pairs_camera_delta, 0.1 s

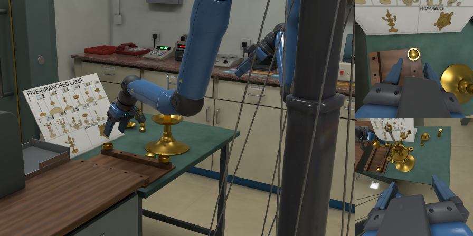R 249 -188 1883, -70 63 33, 20 -27 94, 94. L -239 47 1789, -36 73 58, 70 -20 68, 58. Base. Camera 673, 2 -96 -28

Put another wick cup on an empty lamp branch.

R: position x=+0 y=+0 z=+0 | L: position x=-4 y=+8 z=+7 rotation rx=+0.1 ry=+0.1 rz=+0.2 | base forward=+0 left=+0 turn_left=+0.0
